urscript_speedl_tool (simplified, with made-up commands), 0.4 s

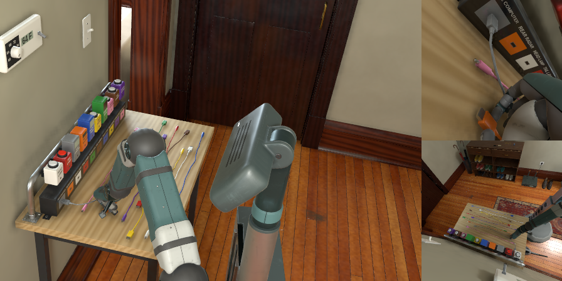R -221 1218 1350, 21 95 24, -74 0 67, 6, tips 17 31 106, 18 61 107, 6 44 66. Base. Camera 1216, 6 55 83, 99 -11 0

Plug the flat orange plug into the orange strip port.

speedl(in_tool([0.009, -0.002, 0.001, 0.14, 0.72, 0.95]), a=5)
rq_move(239)
set_thumb([0.001, 0.000, 0.001])
set_index([-0.001, 0.002, 0.002])
set_middle([0.000, 0.000, 0.008])
set_base([0.000, 0.000, 0.000])
